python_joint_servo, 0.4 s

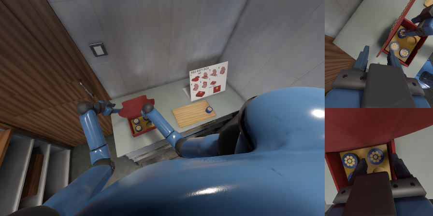R joints -20 11 87 -6 -76 17, 562 -65 98, 38 2 -93, 5 -100 0, 67. L joints 3 17 100 30 -94 -60, 602 137 246, 37 -47 -80, -88 -46 -13, 50. Torso joints 785. Base. Camera 96 -24 897, 50 -19 -84, -35 -94 0
right.servo_j([-0.349, 0.185, 1.522, -0.110, -1.334, 0.302])
right.gripper.move(0.067)
left.servo_j([0.061, 0.297, 1.752, 0.517, -1.639, -1.045])
left.gripper.move(0.050)
torso.move(0.785)
base.move(0.000, 0.000, 0.000)

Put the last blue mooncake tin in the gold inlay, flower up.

right.servo_j([-0.127, 0.064, 1.688, -0.025, -1.364, 0.075])
right.gripper.move(0.076)
left.servo_j([0.061, 0.296, 1.752, 0.518, -1.639, -1.046])
